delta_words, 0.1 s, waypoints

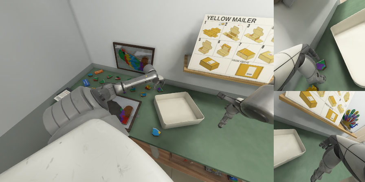R 404 415 225, 0 100 0, 77 0 64, 104, tips 9 -10 133, 25 112 135, 7 113 135, -11 113 131. L 194 636 631, 0 100 -2, -89 -1 -45, 38, tips 12 -13 134, 16 -88 135, 7 -47 81, -11 -43 71. Base. Head 50 47. Camera 719, 0 73 68, 100 0 0

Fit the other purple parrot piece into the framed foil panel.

R left 1 near 1 tipaway 0 L right 24 down 26 away 26 tipaway 1 ccw 1 open 1t500500500i500500500m500500499r500500500 B499501500 E498501
